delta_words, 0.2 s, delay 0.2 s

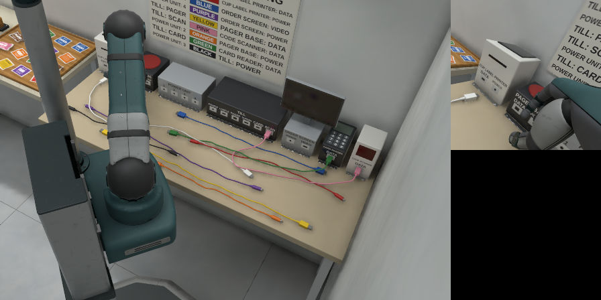R -271 1098 1312, -27 93 26, 19 -21 96, 15, tips 15 25 124, 16 68 125, 6 43 75. Base. Camera 2039, 5 74 67, 100 -6 0

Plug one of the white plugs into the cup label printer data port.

R left 45 down 13 away 39 tipaway 2 ccw 20 tipright 20 open 1t500500500i500500500m500500500 B500500500
